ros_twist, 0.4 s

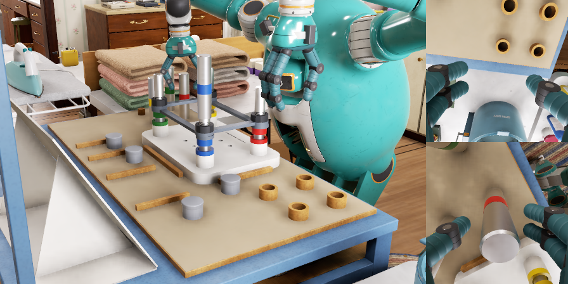R 301 -281 118, -5 2 -100, -87 49 5, 55, tips 0 -37 145, 12 35 146, -12 36 146. L 419 375 255, -1 0 -100, -100 -9 1, 60, tips 0 39 145, 12 -38 147, -12 -38 147. Base. Camera 1012 1100 516, -47 -81 -35, -86 51 0

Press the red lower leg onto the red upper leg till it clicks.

right_twist: {linear: {x: -0.002, y: 0.000, z: -0.033}, angular: {x: 0.00, y: 0.00, z: 0.00}}
right_gripper: {position: 0.050}
right_thumb: {thumb_x: 0.000, thumb_y: 0.011, thumb_z: 0.000}
right_index: {index_x: 0.000, index_y: -0.011, index_z: 0.000}
right_middle: {middle_x: 0.000, middle_y: -0.011, middle_z: 0.000}
left_twist: {linear: {x: 0.000, y: 0.000, z: 0.000}, angular: {x: 0.00, y: 0.00, z: 0.00}}
left_gripper: {position: 0.060}
left_thumb: {thumb_x: 0.000, thumb_y: 0.000, thumb_z: 0.000}
left_index: {index_x: 0.000, index_y: 0.000, index_z: 0.000}
left_middle: {middle_x: 0.000, middle_y: 0.000, middle_z: 0.000}
cmd_vel: {linear: {x: 0.000, y: 0.000}, angular: {z: 0.000}}
